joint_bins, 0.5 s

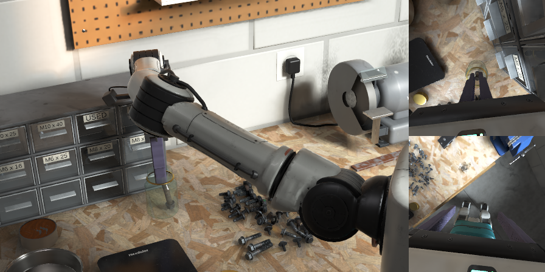R joints 132 13 -86 96 -47 97 -93, 305 7 1206, 0 0 -100, 0 -100 0, 128. L joints -18 109 -4 62 -60 79 -89, 359 680 990, 2 -3 -100, 87 50 0, 12. Torso joints 382. Camera -770 90 1750, 81 35 -46, 38 -93 -4

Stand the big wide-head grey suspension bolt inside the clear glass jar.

128 128 128 128 128 128 128 255 126 127 129 128 128 127 128 54 128
